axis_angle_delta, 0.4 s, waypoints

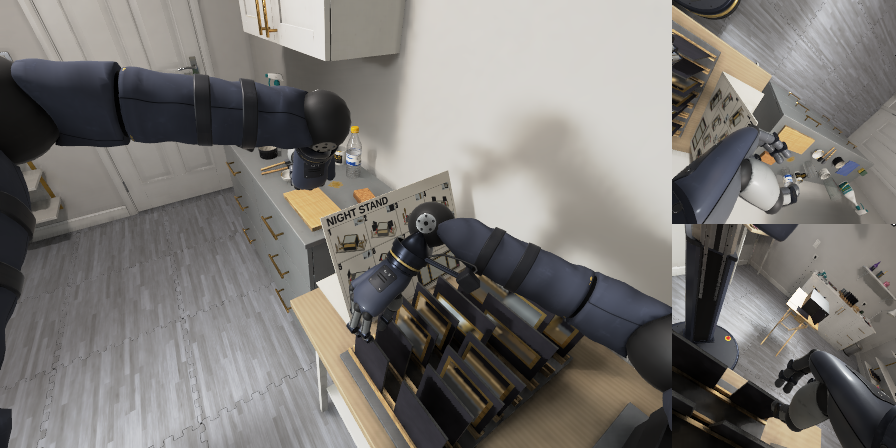R 459 6 183, 0 0 -100, -66 75 0, 17, tips 15 31 124, 24 63 125, 6 63 125, -10 40 66, -22 39 60. L 660 197 415, 89 44 -14, 12 6 99, 36, tips 15 -21 124, 24 -73 125, 7 -72 125, -10 -40 66, -21 -39 59. Base. Head 11 39. Camera 135 16 683, 77 15 -62, 19 -98 0

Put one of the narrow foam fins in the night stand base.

right position: -0.1 0.1 -5.1; rotation: -0.43 0.88 0.18 0.2; thumb: 0.0 0.0 0.0; index: 0.0 0.0 0.0; middle: 0.0 0.0 0.0; ring: 0.0 0.0 0.0; little: 0.0 0.0 -0.1
left position: 0.0 0.0 0.0; gripper: 3.6; thumb: 0.0 0.0 0.0; ring: 0.0 0.0 0.0; little: 0.0 0.0 -0.1
base: 0.0 0.0 0.0
head: -0.1 0.0
